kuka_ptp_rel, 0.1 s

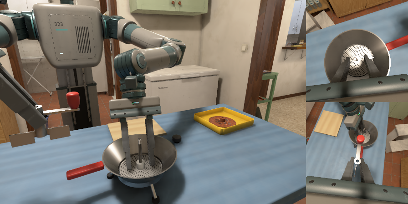R joints 70 24 -41 68 -101 102 -53, 751 -158 208, 1 47 -88, 100 -3 -1, 19. L joints 73 18 -82 78 -123 72 46, 779 40 49, 39 -11 -91, -27 -96 0, 48. Torso joints 750. Base. Camera 1139 -117 346, -83 45 -32, 48 88 -1

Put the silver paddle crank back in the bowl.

R: GRIP(0.0)
L: PTP_REL {A1 1.28, A2 0.20, A3 0.58, A4 0.84, A5 1.01, A6 1.45, A7 0.08}
